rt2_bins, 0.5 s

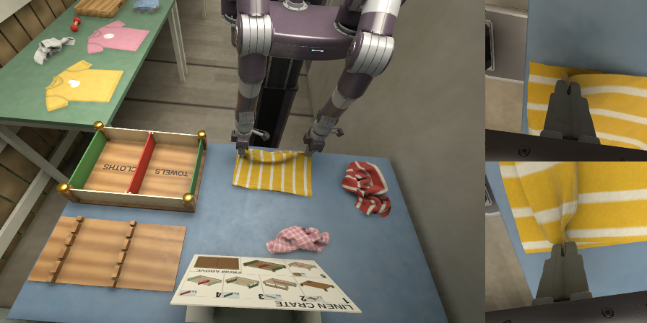R 301 -146 862, -1 0 -100, 100 0 -1, 3. L 281 147 862, -1 0 -100, 100 -1 -1, 2. Base. Camera 877 -158 1644, -56 2 -83, -6 100 6

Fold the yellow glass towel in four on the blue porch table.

0 123 128 123 128 128 128 239 124 128 123 128 128 128 254 128 128 128
